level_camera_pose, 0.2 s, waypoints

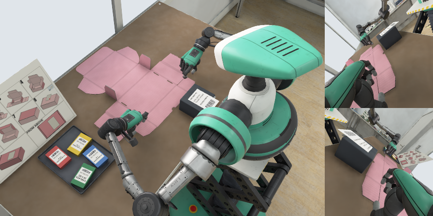R 157 1136 1029, -17 96 -23, -58 -28 -76, 30, tips 15 16 107, 16 78 107, 6 44 74, -10 40 66, -21 39 59. L -67 1139 735, 16 96 22, -59 27 -76, 29, tips 16 -16 107, 16 -78 108, 6 -44 75, -10 -40 66, -21 -39 60. Base. Camera 1164, 2 80 59, 100 -3 0
R539784507483596477442472424030t500500500i500500500m500500500r500500500l500500500 L483785434516596522441527424029t500500500i500500500m500500500r500500500l500500500 B500500500

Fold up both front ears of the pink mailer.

R539788507483596477442472424030i500501501 L484788435516596522441527424030t500501500m500501499
